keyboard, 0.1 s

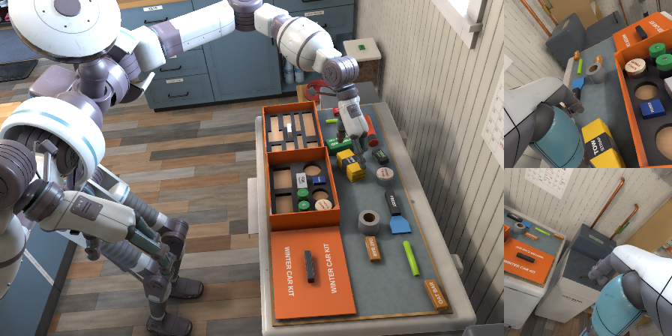R -299 601 427, 0 100 -1, 98 0 -19, 119, tips 21 -14 152, 30 130 154, 6 130 155. L 197 923 990, 0 100 -1, -34 1 94, 84, tips 21 13 152, 21 -129 153, 8 -54 93. Base. Camera 1018, -9 69 72, 99 13 0

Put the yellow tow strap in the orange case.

L> f10 q1
